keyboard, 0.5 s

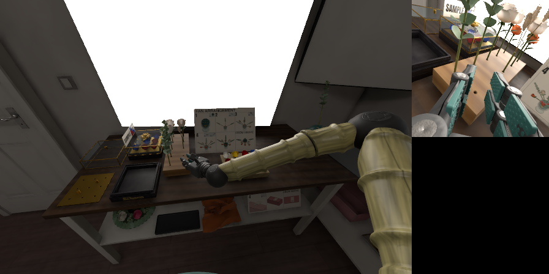R -97 489 521, -61 33 72, 75 -6 66, 26. Base. Camera 1394, 0 55 83, 100 0 0

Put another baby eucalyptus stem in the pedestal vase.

> a56 f18 s9 i1 q2 j2
